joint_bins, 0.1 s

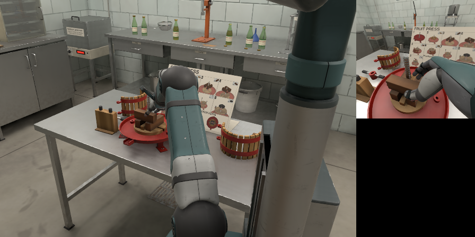R joints 68 44 79 3 55, 384 -695 154, 63 -22 -75, -32 -95 1, 46, tips 15 16 124, 21 78 126, 4 77 125. Torso joints 518. Base. Camera 6 461 716, 19 -88 -44, -98 -22 1

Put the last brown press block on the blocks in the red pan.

129 127 125 131 128 123 128 128 128 128 128 128 128 128 128 128 128 128 128
